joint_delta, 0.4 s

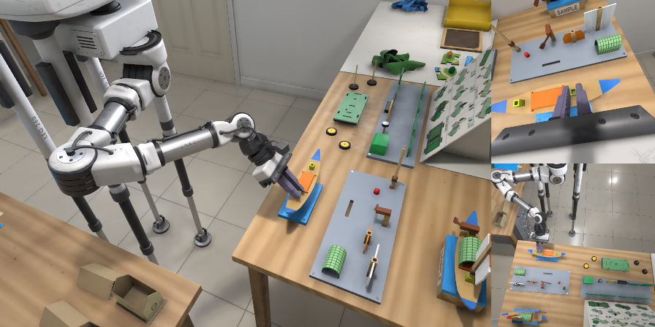R joints 82 89 -99 138 43 -64 -110, 706 -80 93, 69 -2 -73, -4 -100 0, 12. Torso joints 622. Base. Camera 874 -643 744, -35 64 -68, 91 41 -8

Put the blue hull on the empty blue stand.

R505482467501462506506488
